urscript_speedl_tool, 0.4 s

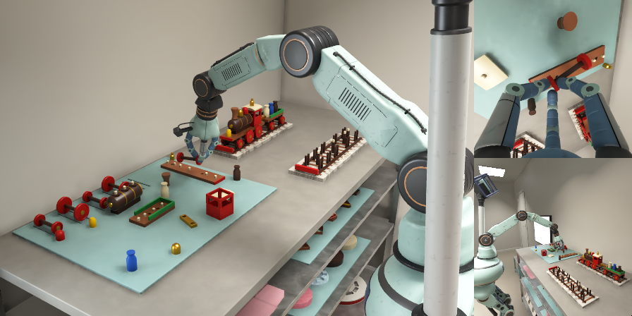R -104 584 1404, -15 95 27, -8 -28 96, 12, tips 0 -14 146, 14 8 146, -12 6 145. Base. Camera 683, 0 39 92, 100 -1 0

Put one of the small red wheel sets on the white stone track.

speedl(in_tool([-0.229, 0.033, -0.020, 0.16, 0.00, 0.03]), a=5)
rq_move(239)
set_thumb([0.000, 0.000, 0.000])
set_index([0.000, 0.000, 0.000])
set_middle([0.000, 0.000, 0.000])
set_base([0.000, 0.000, 0.000])
